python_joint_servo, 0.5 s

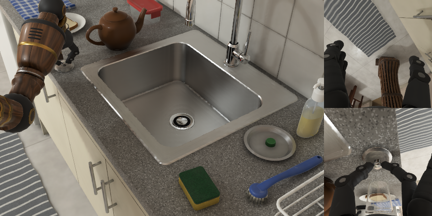R joints 39 -10 78 0 -101 -115, 696 -121 200, 27 15 -95, -50 86 0, 16, tips 0 -19 145, 23 100 132, 0 14 146, -23 100 132. L joints 53 0 62 0 -115 90, 699 236 241, 0 0 -100, 0 -100 0, 126, tips 0 76 145, 23 -74 147, 0 -74 147, -23 -74 147. Torso joints 776. Camera -299 -688 900, 75 17 -64, 21 -98 -1
right.servo_j([0.681, -0.175, 1.364, -0.007, -1.767, -2.010])
right.gripper.move(0.016)
right.move_thumb(0.000, -0.019, 0.145)
right.move_index(0.023, 0.100, 0.132)
right.move_middle(0.000, 0.014, 0.146)
right.move_ring(-0.023, 0.100, 0.132)
left.servo_j([0.929, -0.001, 1.078, -0.001, -2.007, 1.570])
left.gripper.move(0.126)
left.move_thumb(0.000, 0.076, 0.145)
left.move_index(0.023, -0.074, 0.147)
left.move_middle(0.000, -0.074, 0.147)
left.move_ring(-0.023, -0.074, 0.147)
torso.move(0.776)

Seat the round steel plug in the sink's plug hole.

right.servo_j([0.720, -0.106, 1.403, 0.040, -1.837, -1.957])
right.gripper.move(0.001)
right.move_thumb(0.000, -0.011, 0.142)
right.move_index(0.023, 0.089, 0.139)
right.move_middle(0.000, 0.002, 0.142)
right.move_ring(-0.023, 0.089, 0.139)
left.servo_j([0.929, -0.002, 1.077, -0.003, -2.007, 1.571])
